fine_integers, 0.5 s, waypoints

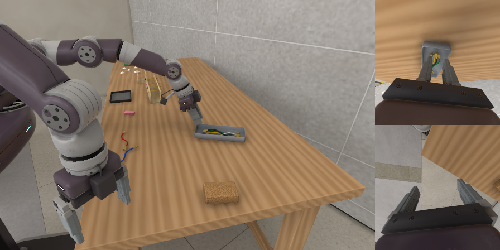R 441 -311 128, 0 0 -100, 71 70 0, 94. L 728 146 69, 42 -3 -91, 29 95 11, 28. Camera 555 -620 480, 14 86 -49, 99 -17 -1
44089,-31059,12778,-12137,-28946,7,9400,72820,14647,6923,4303,26719,592,2755

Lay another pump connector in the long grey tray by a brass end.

44069,-31052,12799,-12141,-28957,9,9400,61896,17210,7169,12352,26094,1571,4956
